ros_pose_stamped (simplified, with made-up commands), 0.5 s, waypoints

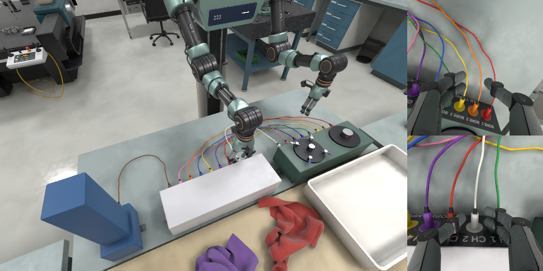R 602 -172 912, 1 1 -100, -9 100 0, 32, tips 0 -25 146, 12 24 147, -12 24 146. L 504 251 958, 0 0 -100, -35 94 0, 32, tips 0 25 146, 12 -24 147, -12 -24 146. Base. Camera 948 -453 1571, -61 22 -76, 37 93 -3
right_pose: {position: {x: 0.6024, y: -0.1718, z: 0.9124}, orientation: {x: -0.043, y: 0.999, z: 0.002, w: 0.006}}
right_gripper: {position: 0.0320}
right_thumb: {thumb_x: 0.0000, thumb_y: -0.0253, thumb_z: 0.1457}
right_index: {index_x: 0.0115, index_y: 0.0239, index_z: 0.1467}
right_middle: {middle_x: -0.0115, middle_y: 0.0237, middle_z: 0.1465}
left_pose: {position: {x: 0.5044, y: 0.2511, z: 0.9582}, orientation: {x: 0.175, y: -0.985, z: 0.000, w: 0.002}}
left_gripper: {position: 0.0317}
left_thumb: {thumb_x: 0.0000, thumb_y: 0.0249, thumb_z: 0.1455}
left_index: {index_x: 0.0115, index_y: -0.0241, index_z: 0.1469}
left_middle: {middle_x: -0.0115, middle_y: -0.0237, middle_z: 0.1463}
base: {forward: 0.0000, left: 0.0000, turn_left: 0.000}

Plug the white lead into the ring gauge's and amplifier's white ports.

right_pose: {position: {x: 0.5354, y: -0.1869, z: 0.9611}, orientation: {x: -0.039, y: 0.999, z: 0.000, w: 0.006}}
right_gripper: {position: 0.0322}
right_thumb: {thumb_x: 0.0000, thumb_y: -0.0253, thumb_z: 0.1459}
right_index: {index_x: 0.0115, index_y: 0.0239, index_z: 0.1469}
right_middle: {middle_x: -0.0115, middle_y: 0.0242, middle_z: 0.1470}
left_pose: {position: {x: 0.4780, y: 0.2607, z: 0.9705}, orientation: {x: 0.176, y: -0.984, z: -0.001, w: 0.003}}
left_gripper: {position: 0.0319}
left_thumb: {thumb_x: 0.0000, thumb_y: 0.0250, thumb_z: 0.1455}
left_index: {index_x: 0.0115, index_y: -0.0242, index_z: 0.1468}
left_middle: {middle_x: -0.0115, middle_y: -0.0238, middle_z: 0.1463}
base: {forward: 0.0000, left: -0.0005, turn_left: 0.000}
